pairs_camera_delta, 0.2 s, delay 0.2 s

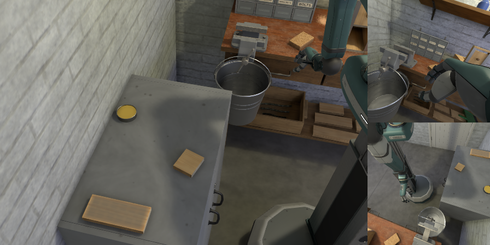R 460 -235 1577, -35 33 88, 31 -84 44, 34, tips 15 23 125, 21 71 125, 4 72 125. Camera 2051, 0 -66 -75

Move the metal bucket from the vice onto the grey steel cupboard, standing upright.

position x=-51 y=-60 z=+62 rotation rx=-6.6 ry=-5.1 rz=+10.9 grip=-3 thumb thumb_x=+0 thumb_y=+1 thumb_z=+0 index index_x=+0 index_y=-2 index_z=+0 middle middle_x=+0 middle_y=-3 middle_z=+0
